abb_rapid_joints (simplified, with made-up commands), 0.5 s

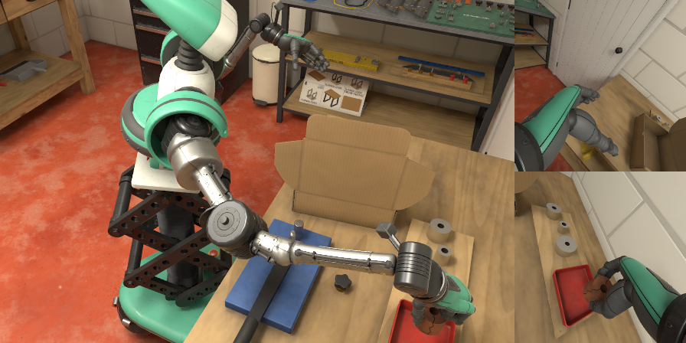R joints 75 71 -34 50 86 -82 -41, 526 -633 147, -1 -1 -100, 97 24 -1, 41, tips 13 16 124, 24 71 125, 6 72 126, -10 43 56, -22 42 51. L joints 10 37 30 144 70 -82 77, 428 216 222, 28 -85 -45, -91 -38 14, 96, tips 15 12 123, 21 -106 124, 4 -106 125, -13 -107 122, -28 -104 102. Torso joints 207. Base. Camera 157 -1078 891, 6 76 -65, 100 -7 1
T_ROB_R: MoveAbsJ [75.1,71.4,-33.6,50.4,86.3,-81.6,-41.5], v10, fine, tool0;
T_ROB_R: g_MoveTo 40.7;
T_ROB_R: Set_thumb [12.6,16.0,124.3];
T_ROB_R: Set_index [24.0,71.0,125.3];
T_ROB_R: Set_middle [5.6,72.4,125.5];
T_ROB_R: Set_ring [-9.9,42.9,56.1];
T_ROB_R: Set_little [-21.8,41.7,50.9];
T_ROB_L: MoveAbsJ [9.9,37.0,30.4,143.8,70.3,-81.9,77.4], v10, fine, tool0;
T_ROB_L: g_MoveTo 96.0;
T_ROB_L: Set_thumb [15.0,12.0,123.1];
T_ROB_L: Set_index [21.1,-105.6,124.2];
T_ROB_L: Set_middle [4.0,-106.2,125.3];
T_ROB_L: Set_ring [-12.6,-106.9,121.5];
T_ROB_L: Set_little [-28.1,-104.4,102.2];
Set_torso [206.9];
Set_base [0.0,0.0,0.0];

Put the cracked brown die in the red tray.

T_ROB_R: MoveAbsJ [74.9,71.8,-33.5,51.2,86.4,-81.7,-41.0], v20, fine, tool0;
T_ROB_R: g_MoveTo 25.8;
T_ROB_R: Set_thumb [19.6,61.0,108.3];
T_ROB_R: Set_index [20.4,47.4,117.4];
T_ROB_R: Set_middle [5.1,49.0,116.3];
T_ROB_R: Set_ring [-10.1,42.7,55.9];
T_ROB_R: Set_little [-21.4,41.4,51.3];
T_ROB_L: MoveAbsJ [9.6,36.8,30.9,143.9,70.5,-82.0,77.2], v50, fine, tool0;
Set_base [18.3,4.8,-1.0];
